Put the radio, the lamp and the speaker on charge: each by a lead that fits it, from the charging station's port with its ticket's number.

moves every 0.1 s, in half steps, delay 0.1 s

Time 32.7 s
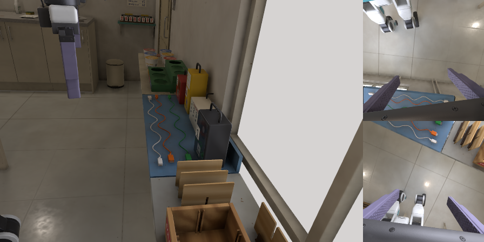C527 R441553390500600500543500409128e433497316 L410546477500600500457500590128e338492493

hold
B505500497
B516500489
B532499479
B545499470
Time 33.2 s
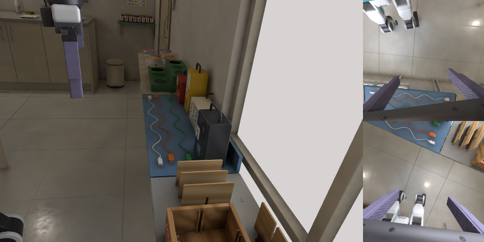C527 R446552389501600500540500408128e437497316 L419546477501600500460500592128e348492496

R507504499 B553498464
L503502499 B555498463
B551499466
B542499472
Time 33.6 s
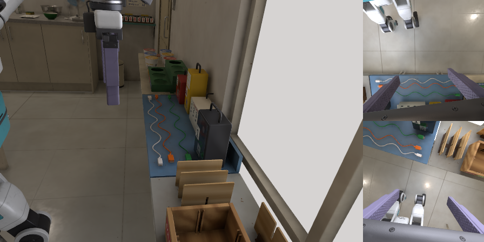C527 R467553386500600500531500405128e448498314 L448547476500600500469500595128e374492501

B529499480
B514500490
L494496500
R495496502
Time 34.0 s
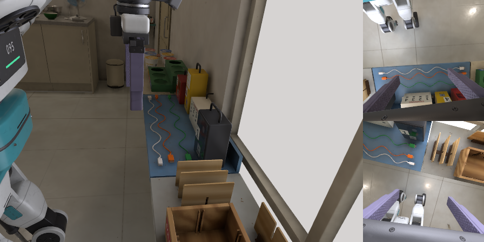C527 R478553383500600500526500403128e457498312 L463547475500600500474500597128e395492503

hold
hold
hold
L500500500
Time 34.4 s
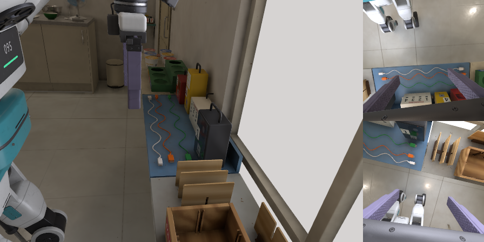C527 R477553384500600500526500403128e456497312 L462546475500600500474500597128e394492503

hold
hold
hold
L504504501501500498500
L512510502501502496500
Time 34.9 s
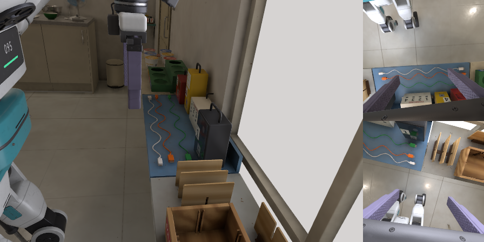C527 R477553384500600500526500403128e457497312 L463547475501600500474500597128e394492504

L523520502502504494500
L534530501503506491500
L544538503505510487500e516522508
L552544501506512483500e519528511
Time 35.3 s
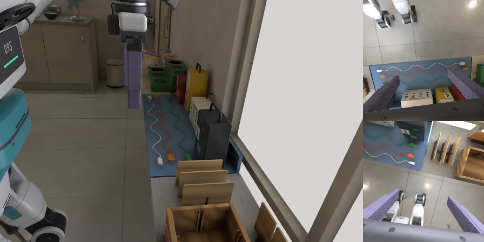C527 R477553384500600500526500403128e457497312 L468552475506600502477499597128e395494504

L562550498505514480500e519530511
L568556494506518477500e521534512
L574560488507522473500e523542512
L581560480504526470500e523546512
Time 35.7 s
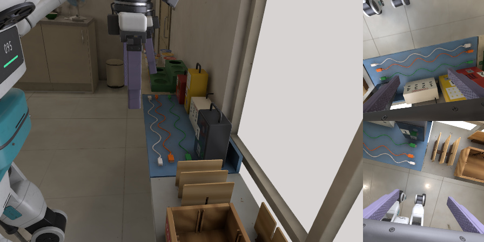C527 R477553384500600500526500403128e457497312 L484565474524597505492497600128e402503506

L583560470503530467500e523552514
L583558457502534463500e520558516
L577556442501538460500e518562515
L571548425500544458500e516568514
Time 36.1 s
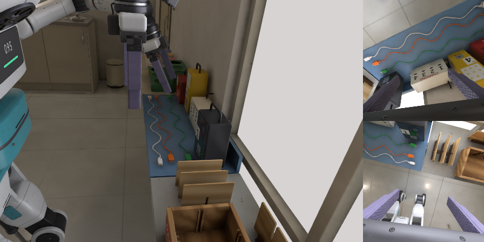C527 R477553384500600500526500403128e457497312 L500576467545589499512495599128e406511508

L560538407497548454500e514572514
L548526394496552452500e507578515
L535506387495554447500e502572513
L531474394495552441500e499568510
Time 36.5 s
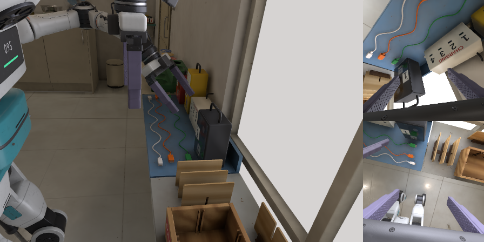C527 R477553384500600500526500403128e457497312 L513584443570566473548484586128e410530511

L530432413500550432500e492562512
L531400441509546425500
L526380462518540419500
L514376477525536418500
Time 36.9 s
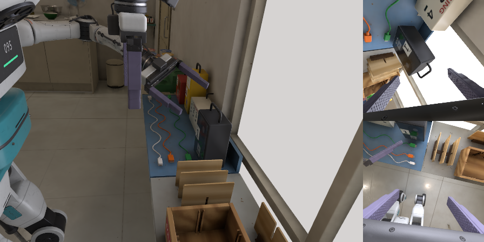C527 R477553384500600500526500403128e457497312 L519564429582527449557449565128e408541513

L497386484531534418500
L481402489537532420500
L465426490542532424500
L455454489544530429500e485532505
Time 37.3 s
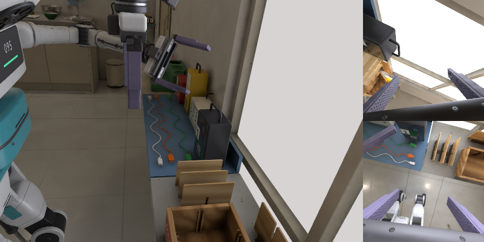C527 R477553384500600500526500403128e457497312 L516545426575498434531413538128e405545515

L450480491549528432500e485532505
L448510492556528437500e485524505
L448532492562528439500e490516503
L452558492565528442500e496510501
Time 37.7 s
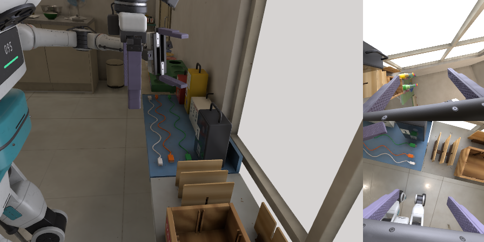C527 R477553384500600500526500403128e457498312 L504544424554498416481402491128e401551516

L457574496570530444500
L462586499574532447500e505494498
L469592510572532451500
L473594522570532457500
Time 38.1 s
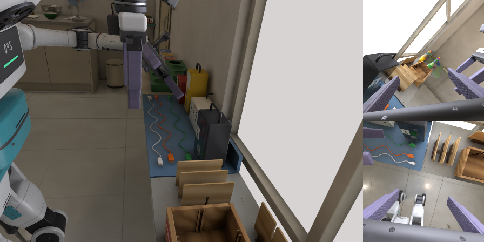C527 R477553384500600500526500403128e457497312 L496559424540522411444429457128e402550516

L479590535566532462500
L484584545562532469500
L488574551558530474500e510490495
L492564554552526478500
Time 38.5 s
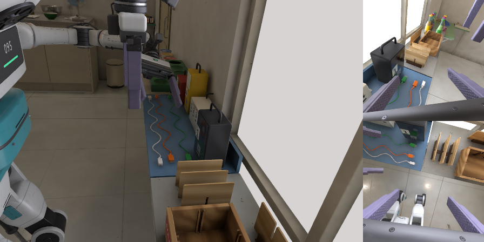C527 R477553384500600500526500403128e457497312 L492578432530554421418472450128e403547516

L493554555546524484500
L496544554541520487500
L498536548533518490500
L496528541528514493500
